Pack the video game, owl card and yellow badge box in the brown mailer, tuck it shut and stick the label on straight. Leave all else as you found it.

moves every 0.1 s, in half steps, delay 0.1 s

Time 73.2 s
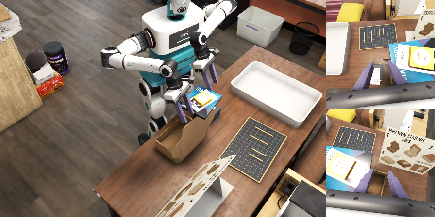C549 R529769469533591476443499418049e442723519 L563769518534591478444501417050e581703596

B497501488
B497501487
B497500485
B497499484
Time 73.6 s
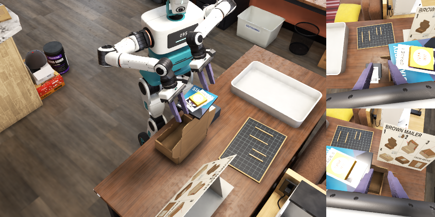C549 R522769469532591475440499420049e438723523 L558769518533591477441501419050e579703595

B497500483
B497500484
B497500485
B497500486
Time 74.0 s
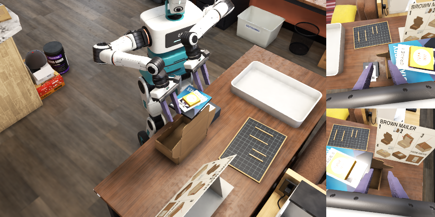C549 R513769470531591473436499423049e431723528 L552769516532591475437501422050e576703592

B497500487
B498500489
B499500492
B499500494
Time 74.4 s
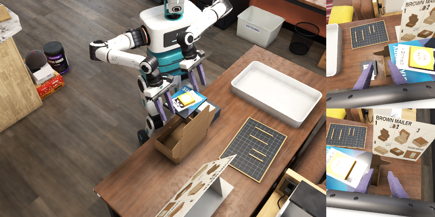C549 R506769471530591472433499426049e426723532 L546769516531591474434501425050e574703590

hold
hold
hold
hold
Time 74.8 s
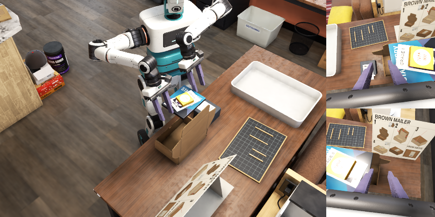C549 R505769471530591472433499426049e426723533 L546769516531591474433501425050e574703590

hold
R503512508 L492512499
R499530510502500498500 L488530500
R494558513 L484558500498502502500
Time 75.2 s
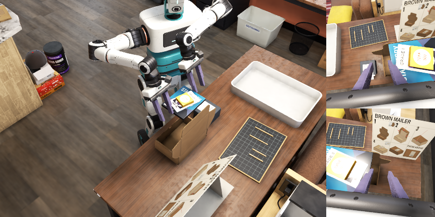C549 R505771471529591472433499426049e425724533 L545771516531591474434501425050e574703590

R490582515 L482580501
R492602513 L484602502498504502500
R499612510 L488612498e511550467
R503620508e493532493 L492620497e509558463
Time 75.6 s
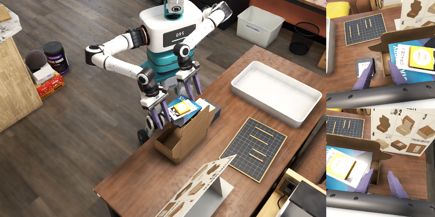C549 R502790473529591471432499427049e420731533 L543790517531591474433501426050e574707587

R507624505 L497622494e503558466
R510622503 L499620494e511572465
R510620503 L499618492e517592462
R512610502 L501612490e519596468
